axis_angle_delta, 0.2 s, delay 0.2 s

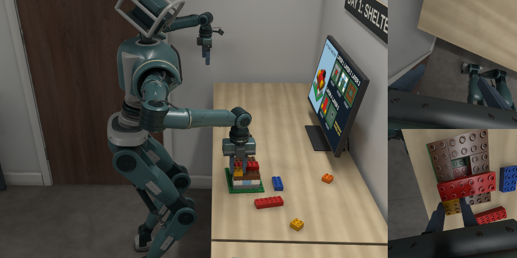R 313 -473 81, 0 0 -100, 100 -8 0, 31. L 331 399 201, 1 0 -100, 0 -100 0, 110. Base. Camera 3 -1720 934, 11 87 -47, 99 -13 -1

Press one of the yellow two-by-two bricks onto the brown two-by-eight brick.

right position: 0.1 0.0 0.0; gripper: 4.6
left position: 0.0 0.0 0.0
base: 0.0 0.0 0.0
